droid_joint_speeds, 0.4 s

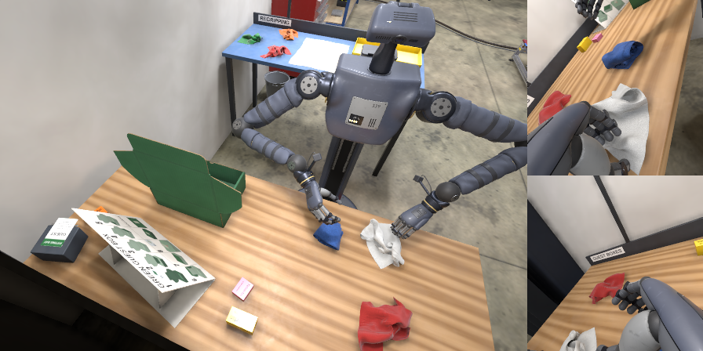R joints 27 50 -56 128 22 -30 103, 439 -16 180, 1 90 -43, 100 -1 0, 60, tips 15 9 124, 21 85 125, 4 84 125, -12 85 122, -27 86 109. L joints 35 85 -78 131 42 -24 19, 339 252 39, 2 -2 -100, -70 71 -3, 34, tips 15 -23 124, 21 -71 125, 4 -72 126, -13 -72 122, -28 -74 109. Torso joints 724. Base. Camera 1003 -134 962, -62 -18 -76, -30 95 2

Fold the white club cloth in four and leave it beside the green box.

[0.00, 0.00, 0.00, 0.00, 0.00, 0.00, 0.00, 0.37, 0.000, 0.000, 0.000, 0.000, 0.000, 0.000, 0.000, 0.000, 0.000, 0.000, 0.000, 0.000, 0.000, 0.000, 0.000, 0.00, -0.01, 0.00, 0.00, -0.01, 0.00, 0.01, 0.64, 0.000, 0.000, 0.000, 0.000, 0.000, 0.000, 0.000, 0.000, 0.000, 0.000, 0.000, 0.000, 0.000, 0.000, 0.000, 0.000, 0.000, 0.000, 0.000]
